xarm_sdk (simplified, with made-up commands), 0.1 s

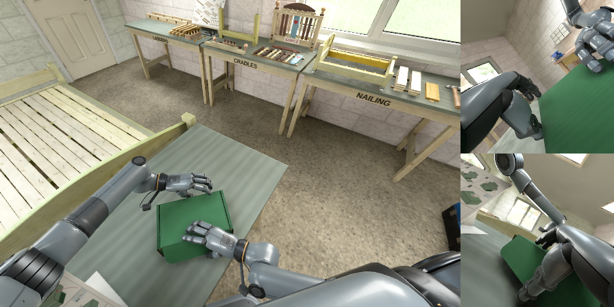R 339 32 843, 34 63 -69, 51 49 70, 95, tips 19 -11 123, 29 101 125, 6 101 125, -17 101 121. L 509 -9 866, -11 -60 -79, 14 78 -61, 60, tips 14 -7 123, 27 -81 125, 6 -85 124, -16 -85 121. Base. Head -15 48. Camera 126 -20 1504, 65 -17 -74, -26 -97 0
right.set_servo_cartesian([338.9, 31.5, 842.8, 134.6, -9.0, 142.8])
right.set_gripper_position(845)
right.move_thumb(18.5, -10.9, 122.5)
right.move_index(28.5, 100.8, 125.2)
right.move_middle(5.6, 101.4, 124.9)
right.move_ring(-17.5, 101.0, 121.1)
left.set_servo_cartesian([509.2, -9.3, 865.7, -142.3, 0.2, 169.7])
left.set_gripper_position(527)
left.move_thumb(14.4, -7.0, 123.4)
left.move_index(26.6, -80.9, 124.8)
left.move_middle(5.6, -85.1, 124.1)
left.move_ring(-16.0, -84.8, 120.9)
base.move(0.0, 0.0, 0.0)
head.move(-14.9, 48.1)

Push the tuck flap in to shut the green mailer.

right.set_servo_cartesian([350.2, 30.7, 867.7, 134.3, -8.7, 142.9])
right.set_gripper_position(839)
right.move_thumb(14.5, -9.9, 122.5)
right.move_index(28.4, 100.8, 125.3)
right.move_ring(-17.7, 100.9, 121.1)
left.set_servo_cartesian([509.1, -10.6, 865.8, -140.7, 0.1, 170.6])
left.move_thumb(17.1, -8.2, 123.7)
left.move_index(27.2, -84.1, 124.7)
left.move_middle(5.6, -85.2, 124.0)
left.move_ring(-16.5, -84.9, 120.9)
